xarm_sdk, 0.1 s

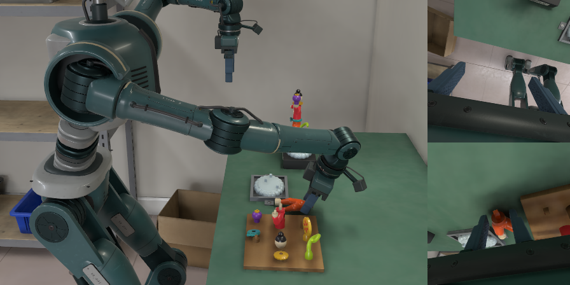R 541 -66 24, -34 28 -90, -22 -95 -21, 37. L 325 343 252, 0 0 -100, 0 -100 0, 110. Base. Camera 413 -1366 702, -8 93 -37, 100 8 -1
right.set_servo_cartesian([541.2, -65.7, 23.6, -166.6, 22.5, -8.0])
right.set_gripper_position(283)
left.set_servo_cartesian([324.8, 343.0, 251.6, 180.0, 0.0, 0.0])
left.set_gripper_position(850)
base.move(0.0, 0.0, 0.0)

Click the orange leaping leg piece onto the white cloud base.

right.set_servo_cartesian([540.4, -65.3, 23.6, -166.6, 22.5, -7.9])
right.set_gripper_position(12)
base.move(-0.1, -0.1, 0.0)
